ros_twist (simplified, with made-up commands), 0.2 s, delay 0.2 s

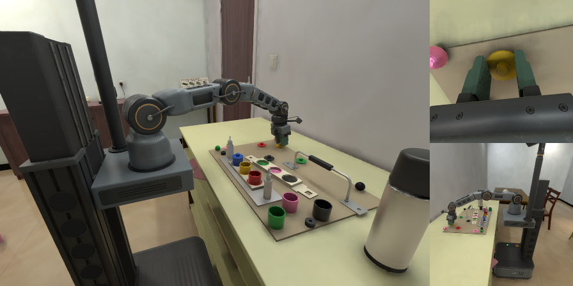R 711 162 794, 21 -1 -98, -1 -100 0, 33. Base. Camera 90 -632 1181, 28 89 -37, 95 -31 -4

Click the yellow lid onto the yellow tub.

twist: {linear: {x: 0.000, y: 0.000, z: 0.000}, angular: {x: 0.00, y: 0.00, z: 0.00}}
gripper: {position: 0.009}
cmd_vel: {linear: {x: 0.000, y: 0.000}, angular: {z: 0.00}}
